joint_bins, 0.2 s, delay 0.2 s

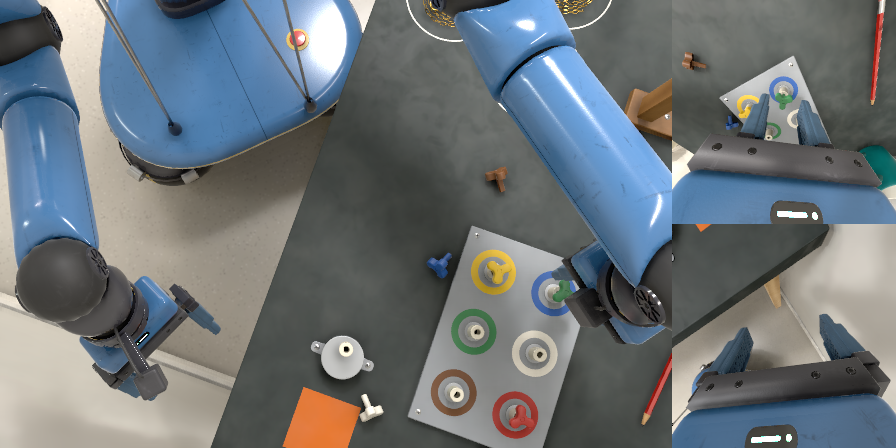R joints 3 11 107 6 -92 156, 583 -216 804, 44 8 -89, 36 -93 9, 94. L joints 1 54 53 0 -107 -84, 709 226 881, 0 0 -100, 99 12 0, 41. Torso joints 569. Camera 606 -24 1608, -10 6 -99, 43 90 1

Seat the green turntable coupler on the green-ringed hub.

128 128 128 128 128 128 255 128 128 127 128 129 128 111 128
